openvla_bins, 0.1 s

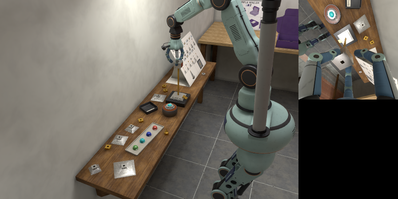R 161 -232 1596, 6 83 55, -10 -54 83, 44, tips 0 -31 147, 23 13 145, -28 17 147. Base. Camera 961, -5 -84 -54

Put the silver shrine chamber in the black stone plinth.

128 136 133 128 128 128 52 128 128 128 128 128 128 128 128 128 128 128 128
